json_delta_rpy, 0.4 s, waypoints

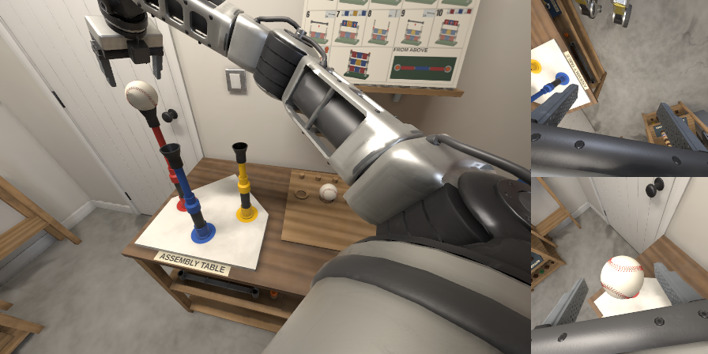R 678 -160 496, 62 6 -78, 10 -100 0, 93. L 292 178 570, 0 0 -100, 0 100 0, 110. Base. Head -43 40. Camera 102 -58 586, 56 -52 -64, -68 -73 0

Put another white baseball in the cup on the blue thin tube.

{"right": {"position": {"x": -27.7, "y": -34.6, "z": 11.3}, "rotation": {"roll": 0.0, "pitch": 1.1, "yaw": -4.4}}, "left": {"position": {"x": 0.1, "y": -0.1, "z": 0.0}}, "head": {"pan": 0.1, "tilt": 0.0}}
